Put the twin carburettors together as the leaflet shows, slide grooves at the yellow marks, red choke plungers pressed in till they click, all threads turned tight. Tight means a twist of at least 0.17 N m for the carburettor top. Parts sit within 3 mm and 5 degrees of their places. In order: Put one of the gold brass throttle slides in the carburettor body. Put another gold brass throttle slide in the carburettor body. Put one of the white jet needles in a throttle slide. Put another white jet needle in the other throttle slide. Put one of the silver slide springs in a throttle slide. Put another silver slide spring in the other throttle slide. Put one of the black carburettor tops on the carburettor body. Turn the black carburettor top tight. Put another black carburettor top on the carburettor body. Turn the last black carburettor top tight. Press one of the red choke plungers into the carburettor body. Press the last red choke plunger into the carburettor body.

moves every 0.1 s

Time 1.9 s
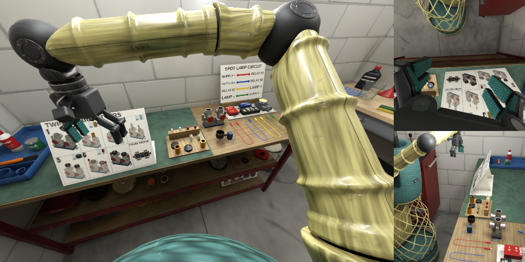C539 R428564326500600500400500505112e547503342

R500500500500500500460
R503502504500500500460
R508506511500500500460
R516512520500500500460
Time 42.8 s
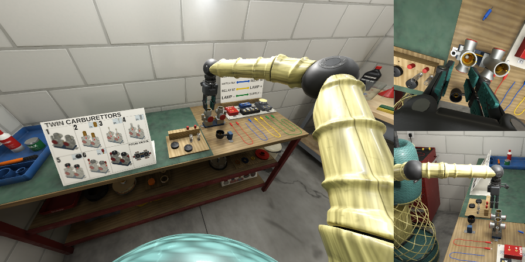C539 R516601441500600500596500529034e592526349

R482511460e511487491
R481516459
R482517459
R482517459
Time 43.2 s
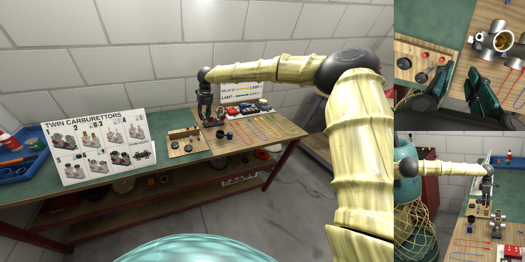C539 R509607423500600500596500529034e596522345

R483518461
R485521467
R489522476
R494519486
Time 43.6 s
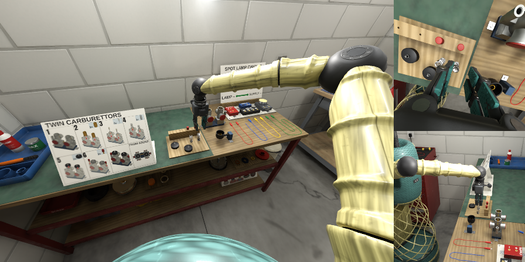C539 R503616409500600500596500528034e597521345

R497515495
R499510499
R500507500
R500503500
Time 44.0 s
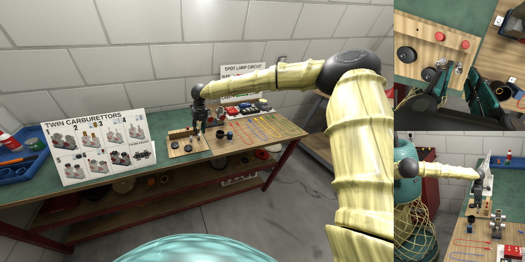C539 R502621407500600500596500528034e597523346

R500502500
hold
hold
hold
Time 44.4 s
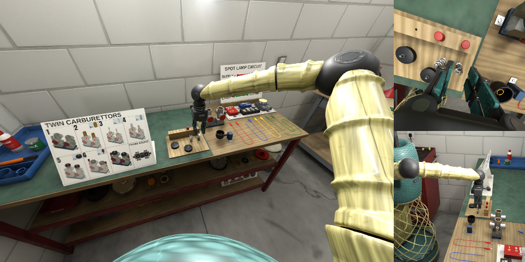C539 R502622407500600500596500528034e597523346

R499503500
R498507500
R498512500
R499513500
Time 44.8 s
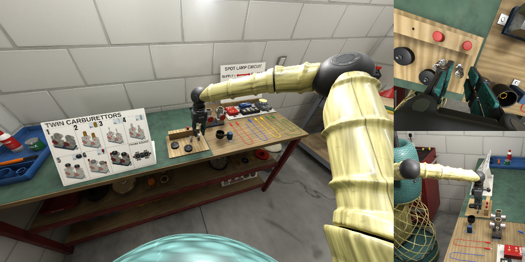C539 R501626407500600500596500528034e596525347

R500511500
R500508500
R500504500
R500502500
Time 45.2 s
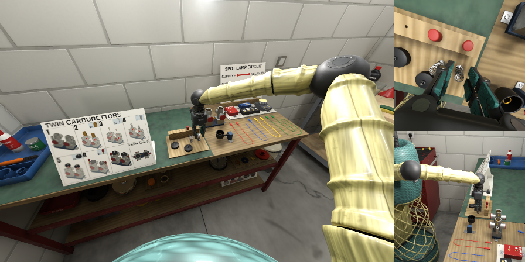C539 R502629408500600500596500528034e596526348

R500500500500500500480
hold
hold
hold
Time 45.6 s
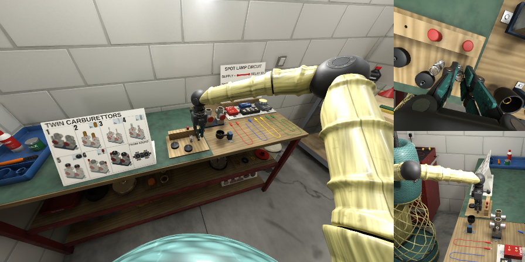C539 R502629408500600500596500528017e596526348

hold
hold
R500490499
R500479500
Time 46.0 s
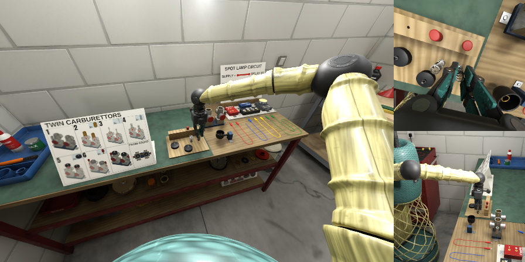C539 R502626407500600500596500528016e596526347

R501467502
R505461507
R515463519
R524469530500500500500
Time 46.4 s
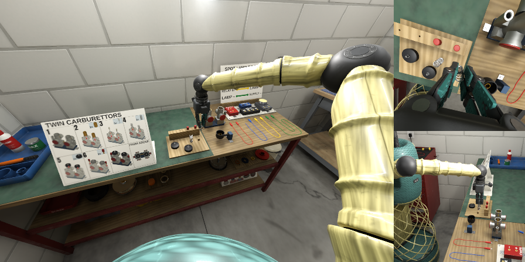C539 R506610414500600500596500529016e598520344

R528473537
R529475538
R529476538
R529477538
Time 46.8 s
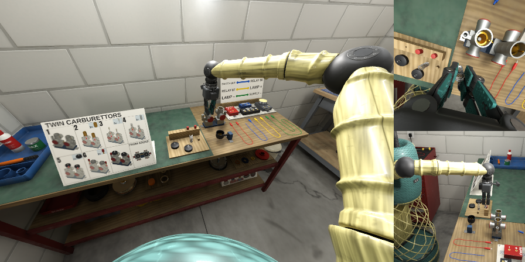C539 R519599430500600500596501528016e600521344

R530479538
R530480539
R531483540
R530486540
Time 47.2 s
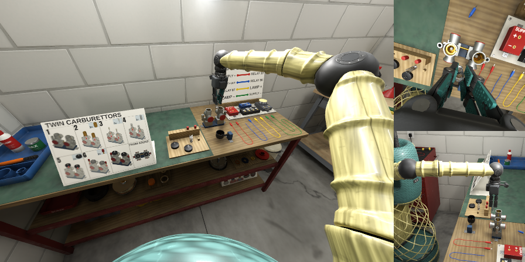C539 R532591448499600499596501528016e597524346

R526493535
R520501527
R512508516
R505512507
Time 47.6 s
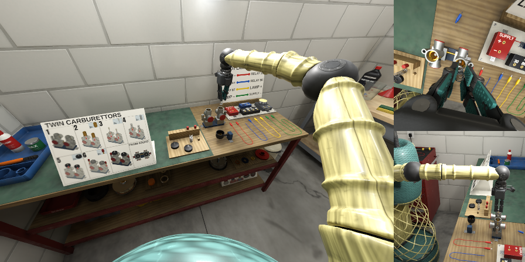C539 R540592458499600499596501528016e593529350

R501511501
R499506500
R499503500
hold
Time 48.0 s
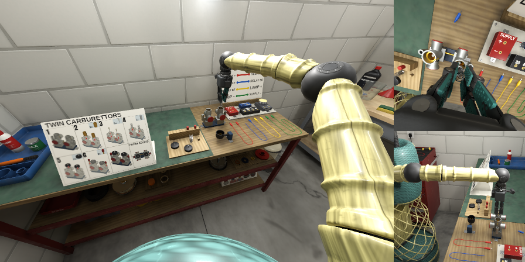C539 R540595458500600500596500528016e593531350

hold
hold
R499504500
R499509500
R499513500
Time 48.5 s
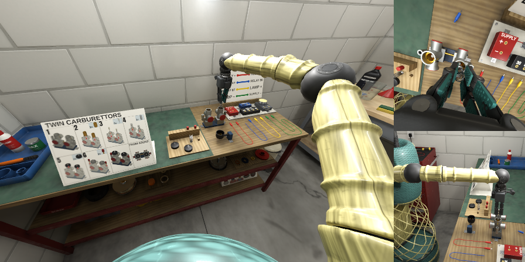C539 R540597458500600500596500528016e593531351

R500515500
R500515499
R500513500
R499510502
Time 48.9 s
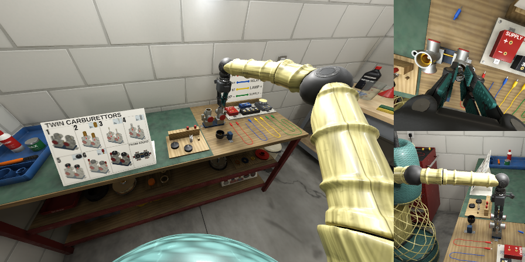C539 R540603458500600500596500528016e594534351

R498508503
R499508502
R500507500
R501505496
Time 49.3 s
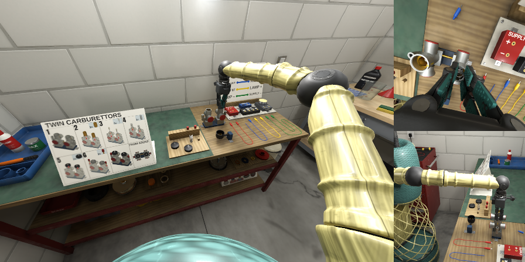C539 R540607459500600500596500528016e593536352

R502503493
R501501496
R499500501
R499500503
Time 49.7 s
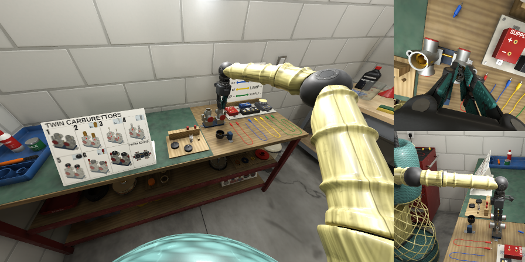C539 R540608458500600500596500528016e595536352

hold
hold
hold
R500500500500500500514
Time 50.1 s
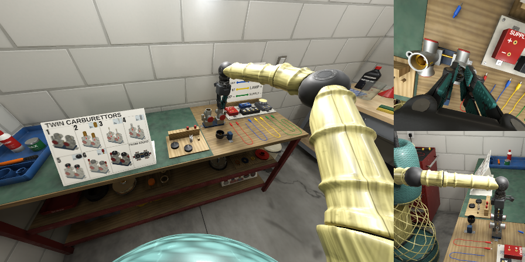C539 R540608458500600500596500528016e594536352

hold
hold
R499499499
hold
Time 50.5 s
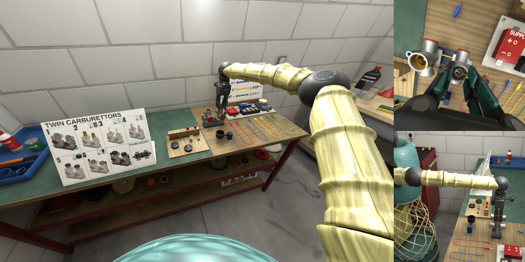C539 R540608458500600500596500528030e594536352

hold
hold
hold
R500490500
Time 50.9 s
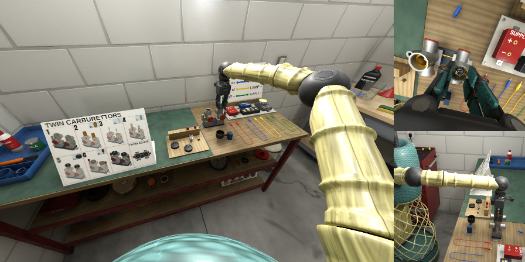C539 R540607458500600500596500528030e594536352

R497481497500500500504
R487479487
R477484476
R469495467
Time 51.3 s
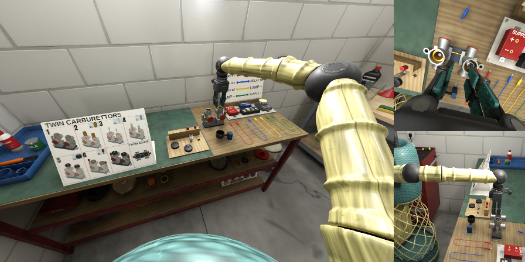C539 R533600451500600500596500528034e595530349

R465506463
R463511461500500500500
R463512461
R463512460
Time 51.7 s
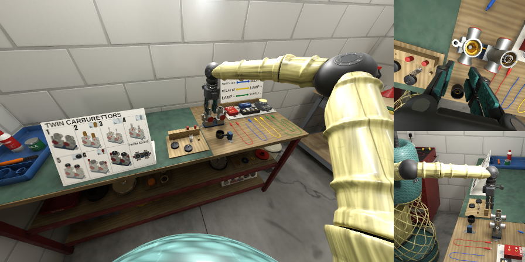C539 R518604434500600501596499528034e597525346

R462513460
R462512461
R463512461
R463513461
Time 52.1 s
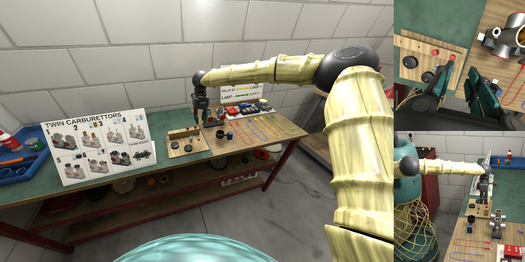C539 R502610416500600501596499528034e594521346

R464514462
R471516469
R479518478
R489518489
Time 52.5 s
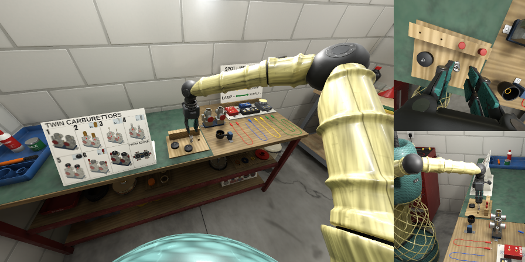C539 R490617404500600501596499528034e589520347

R496515496
R499510499
R500506500
R500504500
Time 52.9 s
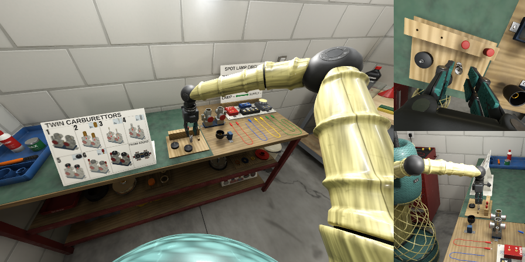C539 R490621404500600500596500528034e588522348

hold
hold
hold
R499503500
R498508500
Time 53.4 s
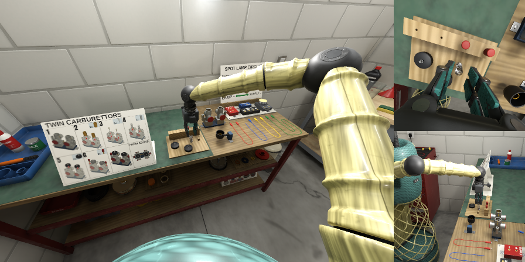C539 R490622404500600500596500528034e588522348

R498512500
R499513500
R500511500
R500508500
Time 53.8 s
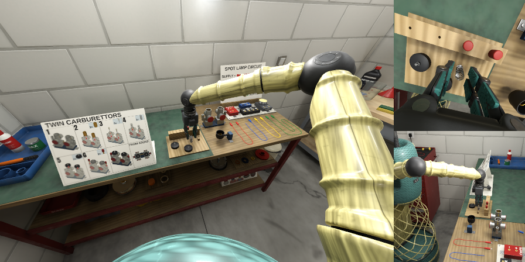C539 R489627404500600500596500528034e587525350

R500504500
R500502500
R500501500500500500480
hold
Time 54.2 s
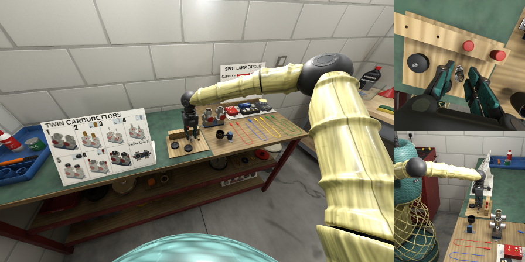C539 R489629404500600500596500528028e587526350

hold
R500499499
hold
R500500500500500500497
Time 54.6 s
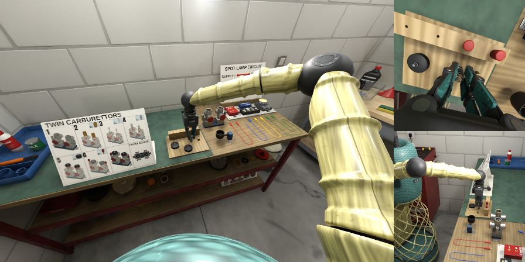C539 R490629404500600500596500528017e587525350

hold
hold
hold
R500490500
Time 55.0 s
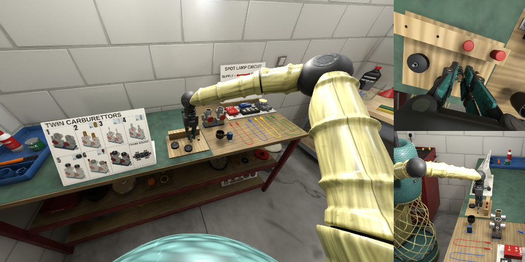C539 R490629404500600500596500528017e587526350

R500478500
R502466502
R504460507
R510461517
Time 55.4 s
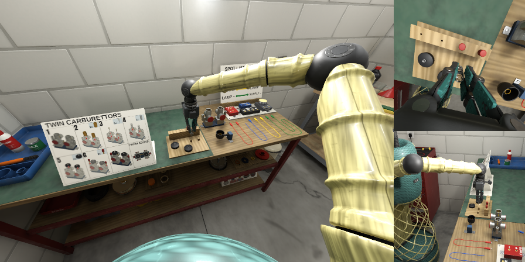C539 R491613407500600501596500528017e589520347

R515467525
R519472531
R521477535
R522481536
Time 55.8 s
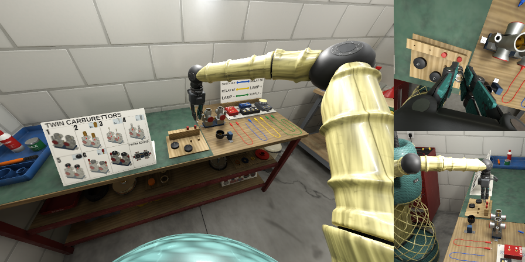C539 R499602421500600500596500528017e590519346

R523482537
R523483538
R523483537
R523483537
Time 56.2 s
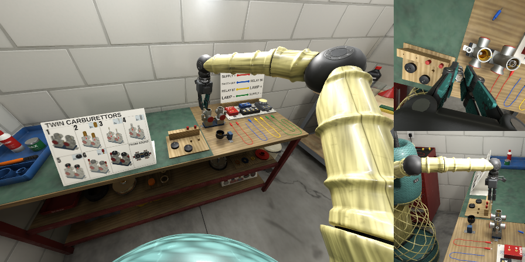C539 R510594437500600500596500528017e589521348

R522484537
R520490533
R516497528
R510506517
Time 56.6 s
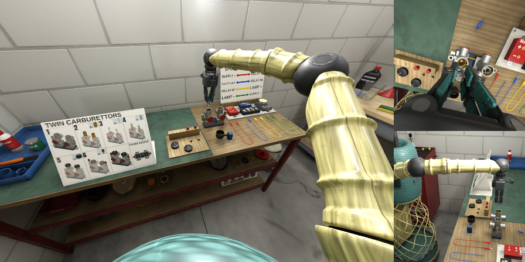C539 R518591451500600499596501528017e585526351

R504511507
R500510501
R499506500
R499503500
